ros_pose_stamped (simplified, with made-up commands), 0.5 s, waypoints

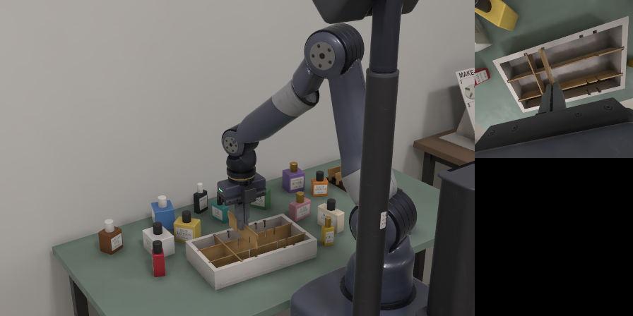R 400 131 110, 0 0 -100, -7 -100 0, 2. Base. Camera -799 908 899, 77 -49 -39, -55 -84 -2
pose: {position: {x: 0.4003, y: 0.1308, z: 0.1096}, orientation: {x: 0.999, y: -0.034, z: -0.001, w: 0.002}}
gripper: {position: 0.0019}
base: {forward: 0.0000, left: 0.0000, turn_left: 0.000}

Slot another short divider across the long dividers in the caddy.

pose: {position: {x: 0.4012, y: 0.1323, z: 0.0995}, orientation: {x: 0.999, y: -0.034, z: -0.001, w: 0.000}}
gripper: {position: 0.0000}
base: {forward: 0.0003, left: 0.0000, turn_left: 0.001}
